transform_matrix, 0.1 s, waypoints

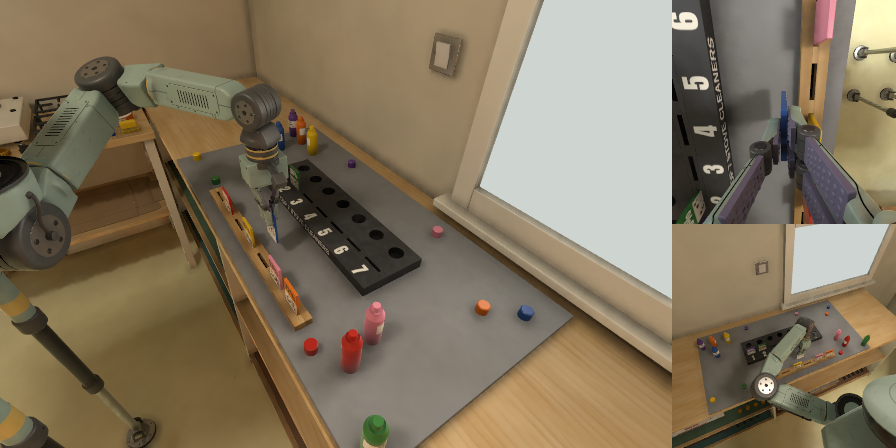R 644 -25 127, -1 -1 -100, -100 0 1, 5. Base. Camera 430 -614 606, 43 64 -64, 84 -54 2
matrix: -0.002 -1.000 -0.007 0.644 -1.000 0.002 -0.007 -0.025 0.007 0.007 -1.000 0.127; gripper: 0.005
base: 0.000 0.000 0.000

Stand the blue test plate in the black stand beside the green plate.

matrix: -0.003 -1.000 0.001 0.706 -1.000 0.003 -0.002 0.021 0.002 -0.001 -1.000 0.132; gripper: 0.000
base: 0.000 0.001 0.000
